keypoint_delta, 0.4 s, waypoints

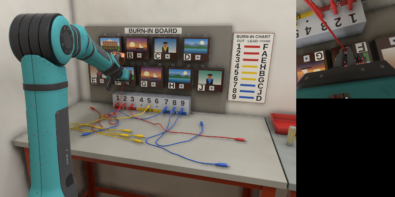R -127 325 1309, 24 57 79, -96 0 29, 10. Camera 1277, 0 30 95, 100 1 0

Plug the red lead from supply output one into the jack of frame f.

R500500498513501496486501504
